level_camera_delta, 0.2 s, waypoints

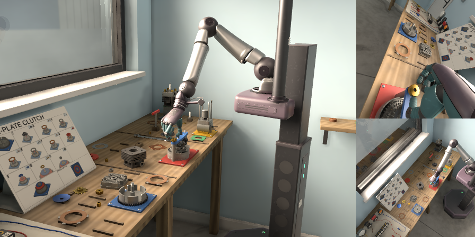R -15 506 1523, 0 100 1, -63 1 -78, 20, tips 17 22 106, 17 71 108, 6 43 74, -10 40 66, -22 39 60. Base. Camera 618, 0 26 97, 100 -1 0

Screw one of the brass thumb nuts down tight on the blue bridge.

R497498498499430499501t500500500m500500500r500500499l500500500 B500500500
